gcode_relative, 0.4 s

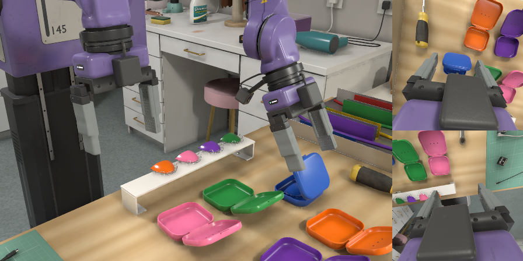R 492 -150 164, 14 0 -99, 0 -100 0, 94. L 638 128 89, 49 4 -87, 5 -100 -1, 91. Camera 976 -450 429, -67 61 -42, 68 74 0

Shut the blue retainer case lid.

T1 G91 G1 X0.0 Y0.1 Z0.0
T2 G91 G1 X0.3 Y0.2 Z7.6 A-0.7 B5.1 C0.2 S91.4
